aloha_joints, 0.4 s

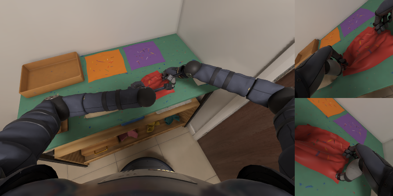R joints 61 39 -83 89 51 -44 33, 589 -119 815, -3 6 -100, 88 47 0, 62, tips 15 9 125, 21 85 125, 4 85 125, -13 86 122, -28 88 109. L joints 51 19 -83 108 10 -104 102, 487 34 841, 12 0 -99, -91 -39 -12, 0, tips 10 -45 123, 21 -52 126, 4 -59 123, -12 -50 122, -28 -52 109. Torso joints 708. Base. Head 0 58. Camera 119 0 1404, 53 0 -85, 0 -100 0
[0.893, 0.330, -1.451, 1.882, 0.171, -1.814, 1.778, 0.00, 0.010, -0.045, 0.123, 0.021, -0.052, 0.126, 0.004, -0.059, 0.123, -0.012, -0.050, 0.122, -0.028, -0.052, 0.109, 1.057, 0.680, -1.442, 1.559, 0.897, -0.761, 0.571, 0.64, 0.015, 0.009, 0.125, 0.021, 0.085, 0.125, 0.004, 0.085, 0.125, -0.013, 0.086, 0.122, -0.028, 0.088, 0.109, 0.708, 0.000, 0.000, 0.000, 0.001, 1.014]

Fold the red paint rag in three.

[0.892, 0.330, -1.451, 1.882, 0.171, -1.814, 1.779, 0.00, 0.020, -0.073, 0.107, 0.019, -0.032, 0.116, 0.004, -0.054, 0.121, -0.012, -0.050, 0.122, -0.028, -0.052, 0.109, 1.037, 0.674, -1.444, 1.541, 0.881, -0.741, 0.570, 0.64, 0.015, 0.009, 0.125, 0.021, 0.085, 0.125, 0.004, 0.086, 0.125, -0.013, 0.085, 0.122, -0.027, 0.088, 0.109, 0.707, 0.000, 0.000, 0.000, 0.003, 1.013]
